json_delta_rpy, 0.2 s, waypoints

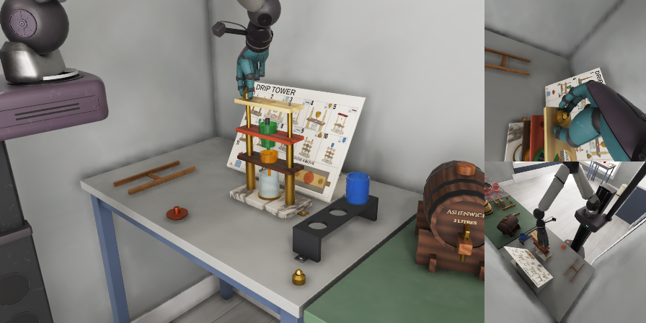R 547 -29 298, 0 0 -100, 42 91 0, 31, tips 15 24 124, 24 70 126, 6 70 125, -10 40 66, -21 39 60. Base. Camera -166 -886 526, 58 73 -36, 77 -64 -4

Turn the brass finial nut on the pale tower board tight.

{"arm": {"position": {"x": -0.1, "y": -0.1, "z": -0.6}, "grip": 0.30, "thumb": {"thumb_x": 0.0, "thumb_y": 2.0, "thumb_z": 0.0}, "index": {"index_x": 0.0, "index_y": -3.1, "index_z": 0.0}, "middle": {"middle_x": 0.0, "middle_y": -2.6, "middle_z": 0.0}, "ring": {"ring_x": 0.0, "ring_y": 0.0, "ring_z": -0.6}, "little": {"little_x": 0.2, "little_y": -0.1, "little_z": 0.0}}}
